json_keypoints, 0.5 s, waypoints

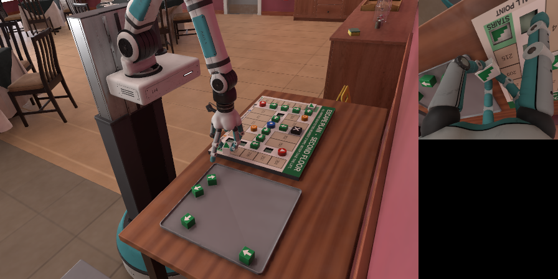R 423 28 73, 0 0 -100, 94 35 0, 29, tips 0 -22 146, 100 -32 140, 13 19 146, -13 19 146, -91 -29 145. Base. Camera 956 -676 689, -55 63 -55, 78 61 -9
{"arm": {"points": [422.2, 28.2, 193.0, 399.5, 19.0, 73.0, 445.8, 36.2, 73.1], "thumb": [0.0, -22.0, 146.0], "index": [100.0, -32.4, 140.0], "middle": [13.2, 19.0, 146.0], "ring": [-13.0, 18.8, 145.9], "little": [-91.3, -29.5, 144.6]}, "base": [0.0, 0.0, 0.000]}

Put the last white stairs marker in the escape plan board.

{"arm": {"points": [372.0, 70.0, 182.0, 354.4, 67.6, 62.1, 388.6, 71.7, 62.0], "thumb": [0.0, -10.3, 140.4], "index": [99.8, -32.3, 140.4], "middle": [9.2, 9.0, 142.0], "ring": [-8.4, 10.3, 141.5], "little": [-91.0, -29.3, 144.8]}, "base": [-0.1, -0.1, 0.000]}
